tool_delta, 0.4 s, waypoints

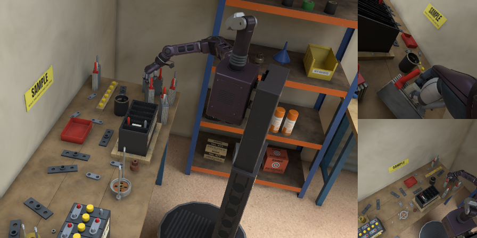R -20 1080 1769, 0 100 0, -93 0 -37, 6, tips 15 30 104, 18 49 106, 4 48 105, -11 46 102, -23 45 92. Base. Camera 2011, 8 59 80, 99 -13 0

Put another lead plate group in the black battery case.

R501500366500500500494t503536478i497476487m500491496r501495498l500500500 B500500500
